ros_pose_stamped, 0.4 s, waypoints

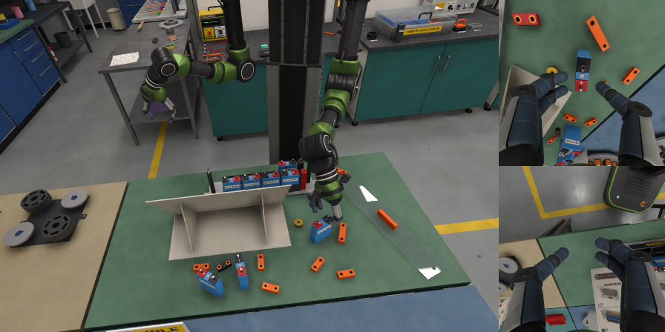R 346 -442 266, 0 0 -100, -32 95 0, 39, tips 0 -29 146, 12 27 147, -12 27 147. L 558 217 134, 0 0 -100, 68 73 0, 41, tips 0 29 145, 12 -29 147, -12 -28 147. Base. Camera 1119 197 859, -68 -26 -69, -29 95 -7
right_pose: {position: {x: 0.3463, y: -0.4416, z: 0.2661}, orientation: {x: 0.161, y: -0.987, z: -0.001, w: 0.000}}
right_gripper: {position: 0.0388}
right_thumb: {thumb_x: 0.0000, thumb_y: -0.0286, thumb_z: 0.1457}
right_index: {index_x: 0.0115, index_y: 0.0275, index_z: 0.1466}
right_middle: {middle_x: -0.0115, middle_y: 0.0271, middle_z: 0.1466}
left_pose: {position: {x: 0.5579, y: 0.2172, z: 0.1342}, orientation: {x: 0.367, y: 0.930, z: 0.000, w: 0.001}}
left_gripper: {position: 0.0409}
left_thumb: {thumb_x: 0.0000, thumb_y: 0.0295, thumb_z: 0.1453}
left_index: {index_x: 0.0115, index_y: -0.0286, index_z: 0.1468}
left_middle: {middle_x: -0.0115, middle_y: -0.0284, middle_z: 0.1468}
base: {forward: 0.0000, left: 0.0000, turn_left: 0.000}

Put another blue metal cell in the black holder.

right_pose: {position: {x: 0.3465, y: -0.4409, z: 0.2657}, orientation: {x: 0.161, y: -0.987, z: -0.001, w: 0.000}}
right_gripper: {position: 0.0385}
right_thumb: {thumb_x: 0.0000, thumb_y: -0.0285, thumb_z: 0.1458}
right_index: {index_x: 0.0115, index_y: 0.0276, index_z: 0.1465}
right_middle: {middle_x: -0.0115, middle_y: 0.0266, middle_z: 0.1465}
left_pose: {position: {x: 0.5579, y: 0.2173, z: 0.1203}, orientation: {x: 0.367, y: 0.930, z: -0.001, w: 0.002}}
left_gripper: {position: 0.0407}
left_thumb: {thumb_x: 0.0000, thumb_y: 0.0292, thumb_z: 0.1461}
left_index: {index_x: 0.0115, index_y: -0.0287, index_z: 0.1468}
left_middle: {middle_x: -0.0115, middle_y: -0.0285, middle_z: 0.1467}
base: {forward: 0.0000, left: 0.0001, turn_left: 0.000}
